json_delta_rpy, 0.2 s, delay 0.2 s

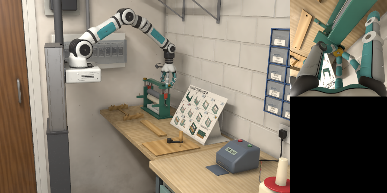R 681 202 1090, 1 0 -100, 99 -14 1, 23, tips 0 -18 145, 100 -33 140, 10 16 145, -10 18 146, -100 -32 140. Base. Camera -77 -2045 1598, 24 94 -25, 97 -25 1

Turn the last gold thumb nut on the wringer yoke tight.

{"arm": {"rotation": {"roll": -0.1, "pitch": 0.5, "yaw": -0.2}, "grip": 0.16, "thumb": {"thumb_x": 0.0, "thumb_y": -2.2, "thumb_z": 0.1}, "middle": {"middle_x": 1.3, "middle_y": 1.2, "middle_z": 0.2}, "ring": {"ring_x": -0.8, "ring_y": 0.3, "ring_z": -0.9}}}
